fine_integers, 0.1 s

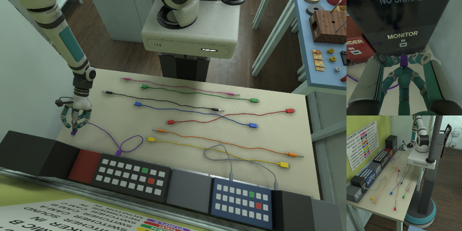R 450 -418 83, 80 -16 -58, -57 -48 -66, 21, tips 0 -28 146, 27 -9 147, 3 6 144, 12 -17 93, -9 -3 144. Base. Camera 598 126 735, -39 -15 -91, -21 97 -7
45009,-41795,8338,-21248,13664,-12220,2073,0,-2809,14637,2734,-923,14665,305,572,14399,1191,-1671,9321,-862,-286,14369,0,0,0

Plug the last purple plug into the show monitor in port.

44956,-42881,7928,-21791,11961,-11653,2078,0,-2800,14675,2738,-908,14587,-639,-252,13617,1193,-1678,9292,212,369,13600,0,-1,-1
